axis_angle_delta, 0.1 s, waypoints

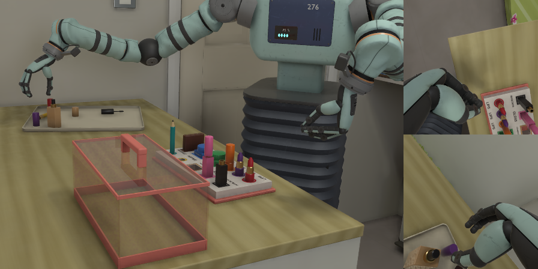R 391 -709 909, 0 1 -100, 81 -59 -1, 42, tips 13 12 105, 20 66 105, 6 67 105. L 621 115 957, -9 -88 -47, -4 -47 88, 0, tips 10 -34 103, 18 -38 104, 3 -42 105. Base. Camera 1553 234 1195, -91 -33 -27, -35 94 4

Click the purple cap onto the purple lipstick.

right position: -0.3 -1.2 -0.9; rotation: -0.15 -0.23 0.96 1.3; gripper: 4.3; thumb: -0.1 0.0 0.0; index: 0.0 0.0 0.0; middle: 0.0 0.0 0.0
left position: 0.0 0.0 0.0; rotation: 0.25 0.97 -0.03 0.2; thumb: 0.1 -0.2 -0.1; index: 0.1 -0.2 0.0; middle: 0.0 0.1 -0.1
base: 0.0 0.0 0.0
